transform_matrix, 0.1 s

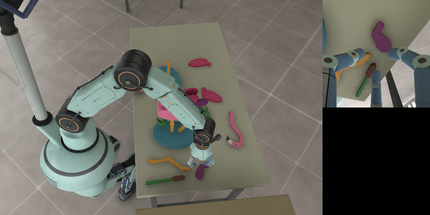R 201 -472 99, -4 -8 -100, -72 -69 9, 44, tips 0 -30 147, 26 15 147, -26 15 147. Base. Camera -233 -626 1201, 41 36 -84, 64 -77 -1
matrix: 0.689 -0.724 -0.042 0.201 -0.724 -0.685 -0.079 -0.472 0.028 0.085 -0.996 0.099; gripper: 0.044; thumb: 0.000 -0.030 0.147; index: 0.026 0.015 0.147; middle: -0.026 0.015 0.147
base: 0.000 0.000 0.000

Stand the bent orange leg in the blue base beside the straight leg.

matrix: 0.567 -0.823 -0.031 0.181 -0.824 -0.565 -0.045 -0.454 0.019 0.051 -0.999 0.085; thumb: 0.000 -0.029 0.147; index: 0.025 0.015 0.147
